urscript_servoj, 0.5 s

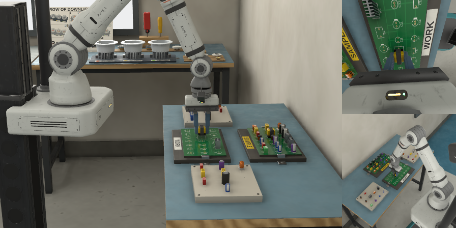R joints 1 37 118 0 24 80, 522 -8 48, 1 0 -100, -99 -16 -1, 25. Torso joints 546. Base. Camera 671 -1866 680, -13 95 -29, 99 13 -1
servoj([0.0158, 0.6466, 2.0658, -0.0045, 0.4187, 1.4033])
rq_move(197)
set_torso([0.546])
set_base([0.000, 0.000, 0.0000])

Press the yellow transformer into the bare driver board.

servoj([0.0188, 0.6579, 2.0641, -0.0045, 0.4086, 1.4006])
rq_move(255)
